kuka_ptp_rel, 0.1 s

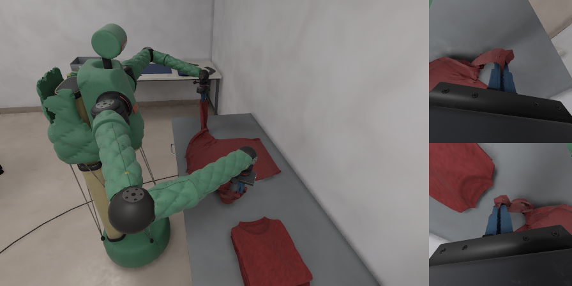R joints 99 79 -109 116 87 -80 -20, 628 -502 1042, 0 0 -100, -83 55 0, 4. L joints 100 80 -109 117 87 -80 -19, 626 499 1044, 0 0 -100, 83 56 0, 4. Torso joints 780. Base. Camera 317 -1151 1814, 21 79 -58, 98 -21 5

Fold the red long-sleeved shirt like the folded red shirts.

R: PTP_REL {A1 0.22, A2 -0.46, A3 0.22, A4 0.02, A5 0.05, A6 -0.11, A7 -3.65}
R: GRIP(3.0)
L: PTP_REL {A1 0.00, A2 -0.52, A3 0.51, A4 -0.04, A5 0.15, A6 -0.28, A7 -3.54}
L: GRIP(2.1)
